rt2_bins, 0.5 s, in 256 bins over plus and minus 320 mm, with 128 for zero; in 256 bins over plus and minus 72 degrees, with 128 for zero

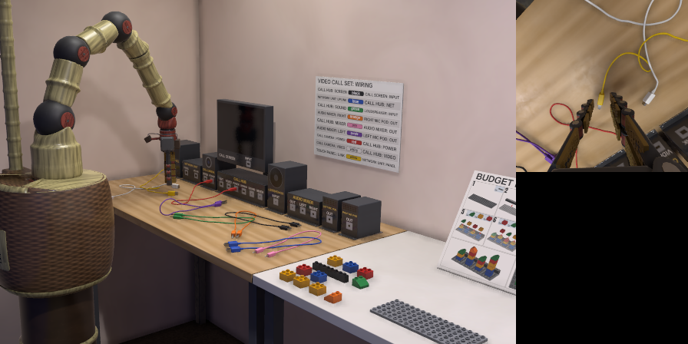R 582 160 869, 2 -1 -100, 65 76 1, 34. Base. Camera -859 -1937 1451, 66 72 -21, 74 -68 0

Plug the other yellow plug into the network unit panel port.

0 129 126 127 128 128 106 200 128 128 128
